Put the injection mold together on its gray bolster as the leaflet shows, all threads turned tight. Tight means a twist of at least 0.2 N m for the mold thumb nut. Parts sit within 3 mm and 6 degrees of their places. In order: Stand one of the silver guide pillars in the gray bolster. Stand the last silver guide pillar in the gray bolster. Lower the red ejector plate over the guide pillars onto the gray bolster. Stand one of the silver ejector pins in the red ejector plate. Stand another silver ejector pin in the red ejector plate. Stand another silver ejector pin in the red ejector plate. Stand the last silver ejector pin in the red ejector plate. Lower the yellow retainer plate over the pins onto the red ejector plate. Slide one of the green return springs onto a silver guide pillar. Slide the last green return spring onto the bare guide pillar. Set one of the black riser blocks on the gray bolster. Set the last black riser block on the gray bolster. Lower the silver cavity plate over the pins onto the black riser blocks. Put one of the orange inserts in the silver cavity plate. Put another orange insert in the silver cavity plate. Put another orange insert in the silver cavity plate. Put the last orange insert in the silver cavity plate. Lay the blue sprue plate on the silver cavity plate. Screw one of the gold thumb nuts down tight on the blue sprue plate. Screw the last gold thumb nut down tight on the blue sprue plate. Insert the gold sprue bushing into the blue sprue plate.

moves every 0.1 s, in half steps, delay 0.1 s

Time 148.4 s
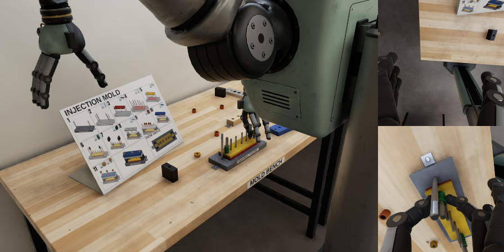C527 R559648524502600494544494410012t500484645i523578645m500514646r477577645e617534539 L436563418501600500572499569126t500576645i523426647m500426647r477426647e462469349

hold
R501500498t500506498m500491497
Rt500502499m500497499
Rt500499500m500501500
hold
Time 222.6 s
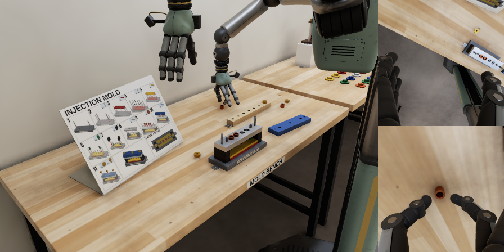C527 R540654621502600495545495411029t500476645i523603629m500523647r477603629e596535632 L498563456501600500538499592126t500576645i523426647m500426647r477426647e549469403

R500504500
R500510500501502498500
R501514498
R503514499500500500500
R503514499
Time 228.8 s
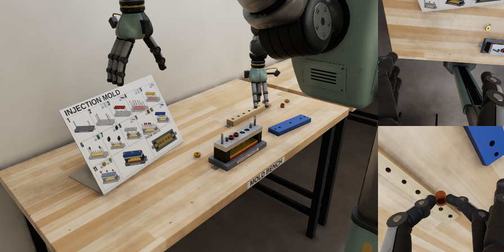C527 R575639583501600495504495400013t500484645i523589640m500515647r477587641e635526571 L470563450501600500572499569126t500576645i523426647m500426647r477426647e495469380

R483468441499490504500
R476460421500488506500
R473458412500486506500
R471460406498484506500
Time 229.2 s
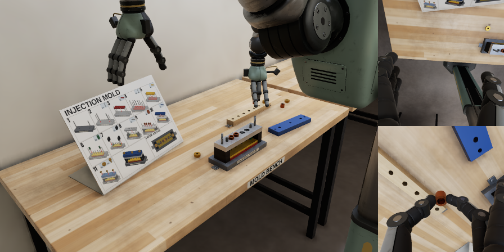C527 R571633572498600494510494401013t500484645i523589640m500515647r477587641e636524571 L470563450501600500572499569126t500576645i523426647m500426647r477426647e495469380

R471464406498482506500e475484497
R472468404498482506500e467482495
R471470402498484506500e463486496
R469476401497484507500e455492493
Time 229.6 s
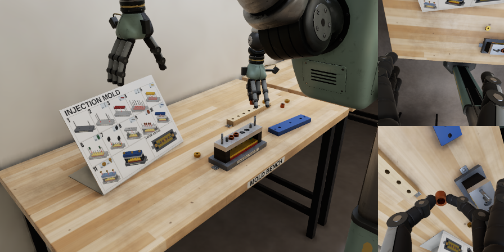C527 R564626552495600493523494403013t500484645i523589640m500515647r477587641e632520571 L470563450501600500572499569126t500576645i523426647m500426647r477426647e495469380

R470484399497482507500
R469492401499482508500
R471504402500484506500
R473528412498486506500
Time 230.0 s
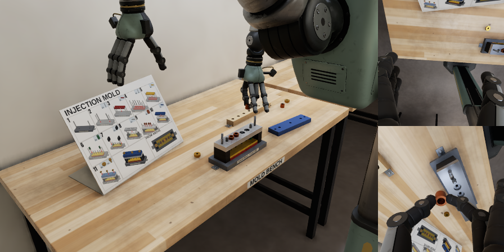C527 R556622530490599491536495407013t500484645i523589640m500515647r477587641e621520569 L470563450501600500572499569126t500576645i523426647m500426647r477426647e495469380

R480552427498488506500
R489558459499492504500e461540489
R497550486e479532494
R503528499e494516498
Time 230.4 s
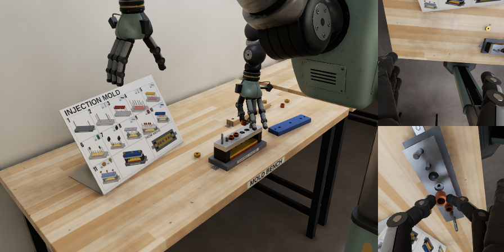C527 R550631515488599489544496411013t500484645i523589640m500515647r477587641e609527566 L470563450501600500572499569126t500576645i523426647m500426647r477426647e495469381

Re501506503
hold
hold
R497504501499502502500
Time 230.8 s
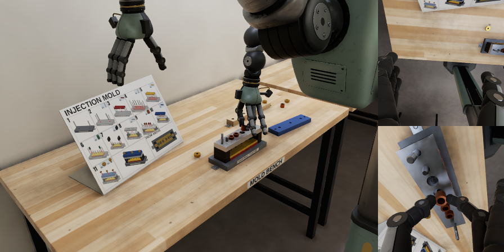C527 R551635514488599489545496411013t500484645i523589640m500515647r477587641e608529566 L470563450501600500572499569126t500576645i523426647m500426647r477426647e495469380

R497508503497502503500
R499506504
hold
hold
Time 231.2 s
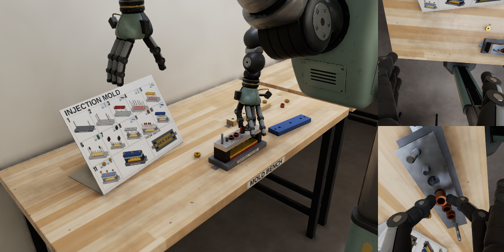C527 R550637515487598488544495410013t500484645i523589640m500515647r477587641e609531566 L470563450501600500572499569126t500576645i523426647m500426647r477426647e495469380

hold
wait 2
R503500499
R503504499501500503500
R503504499
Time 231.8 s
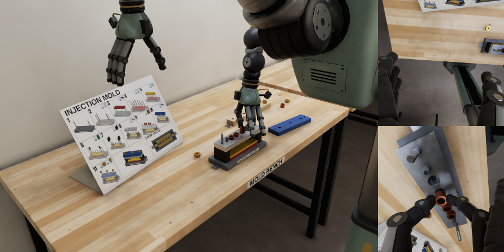C527 R550637515487598488544495410013t500484645i523589640m500515647r477587641e609531566 L470563450501600500572499569126t500576645i523426647m500426647r477426647e495469380

R504504500
hold
R504500501501500498500
R502500501503500493500
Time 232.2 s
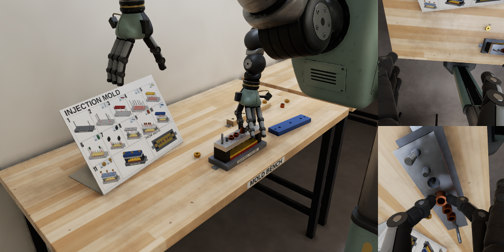C527 R550638515486598488544496410013t500484645i523589640m500515647r477587641e609532566 L470563450501600500572499569126t500576645i523426647m500426647r477426647e495469380

R499500497506500485500
R497500497509500482500
R497500497509500482500
R499500497507500488500
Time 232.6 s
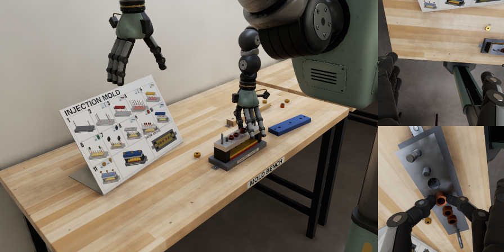C527 R549638515495600492544495410013t500484645i523589640m500515647r477587641e601530563 L470563450501600500572499569126t500576645i523426647m500426647r477426647e495469380

hold
hold
hold
hold
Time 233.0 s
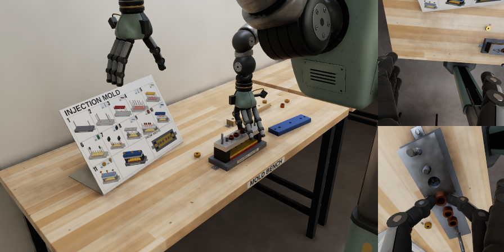C527 R549638515500600495543495410013t500484645i523589640m500515647r477587641e597530560 L470563450501600500572499569126t500576645i523426647m500426647r477426647e495469380

hold
R504500500
hold
hold
